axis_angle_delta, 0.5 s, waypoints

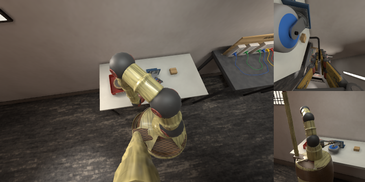R 394 -23 1001, 65 -76 0, 18 15 97, 6. Camera 30 193 1731, 36 -1 -93, -3 -100 0

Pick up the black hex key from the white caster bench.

position: -0.2 -0.2 -1.5; rotation: 0.23 0.60 -0.76 0.1; gripper: 0.0
